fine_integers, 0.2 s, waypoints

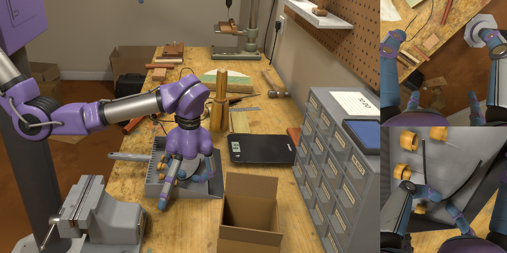R 616 -345 804, 0 0 -100, 87 -50 0, 18, tips 0 -19 163, 146 0 157, 0 19 163, -146 0 157. L 444 406 1199, 0 0 -100, 0 -100 0, 195, tips 0 110 179, 110 0 179, 0 -110 179, -110 0 179. Camera 589 -1101 1411, 3 87 -50, 100 -3 1
61596,-34503,80426,27165,15757,-19,1789,0,-1869,16279,14615,-1,15745,6,1880,16256,-14590,-1,15719,44390,40570,119927,-31413,3,-2,19540,0,10979,17881,10987,0,17877,0,-10987,17877,-10987,1,17877

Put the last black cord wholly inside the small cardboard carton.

61600,-34535,80294,27157,15738,-8,1627,0,-1610,16266,14641,-1,15760,6,1682,16249,-14596,-1,15712,44391,40573,119938,-31412,6,-4,19540,0,10979,17881,10987,0,17877,0,-10987,17877,-10987,1,17877
